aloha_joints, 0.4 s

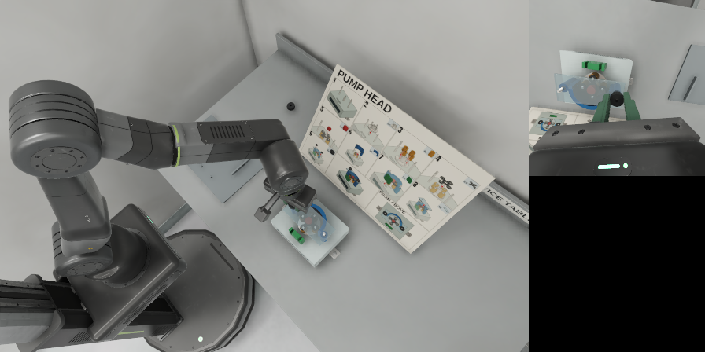R joints 24 37 86 0 58 144, 487 -259 132, 0 0 -100, -22 98 0, 24. Torso joints 487. Camera 347 -483 941, 16 37 -91, 72 -68 -15
[0.412, 0.645, 1.494, -0.002, 1.006, 2.508, 0.21, 0.487]

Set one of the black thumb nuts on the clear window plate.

[0.412, 0.647, 1.494, 0.001, 1.004, 2.919, 0.35, 0.487]
